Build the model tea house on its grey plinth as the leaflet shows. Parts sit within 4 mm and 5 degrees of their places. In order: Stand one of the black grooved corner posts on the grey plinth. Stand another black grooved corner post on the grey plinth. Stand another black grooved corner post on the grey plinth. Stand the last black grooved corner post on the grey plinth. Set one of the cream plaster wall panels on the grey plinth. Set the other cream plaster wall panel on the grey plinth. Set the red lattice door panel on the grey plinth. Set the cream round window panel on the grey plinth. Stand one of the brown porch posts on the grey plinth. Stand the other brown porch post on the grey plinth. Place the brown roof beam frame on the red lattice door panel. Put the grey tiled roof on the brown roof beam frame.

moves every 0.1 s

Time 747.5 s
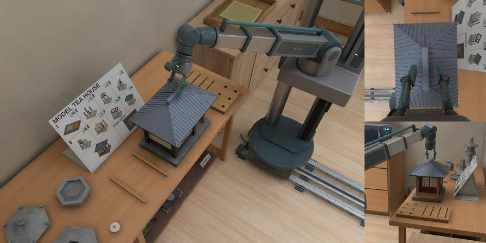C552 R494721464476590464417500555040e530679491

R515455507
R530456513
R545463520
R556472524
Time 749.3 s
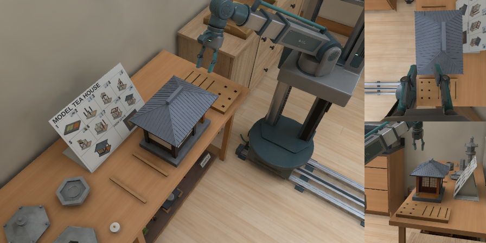C552 R524703476476590464417500555040e558663503

done
